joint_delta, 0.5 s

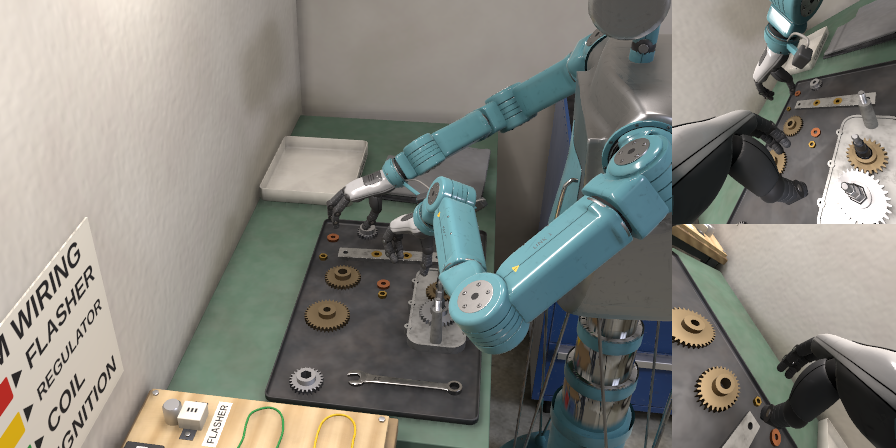R joints 43 33 -63 100 6 -57 49, 548 -126 124, 30 -4 -95, 91 30 27, 52, tips 15 13 124, 24 80 126, 6 80 125. L joints 54 33 -76 119 32 -71 48, 402 39 154, -2 -1 -100, -82 57 1, 52, tips 15 -13 125, 24 -80 126, 7 -80 126. Torso joints 394. Base. Camera 291 1300 1089, 17 -82 -56, -98 -18 -3

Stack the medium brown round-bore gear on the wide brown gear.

R567365472245709549373501t500500500i500500500m500500500 L538607547392649624332499t500499500i500500500m500500500 B500500500
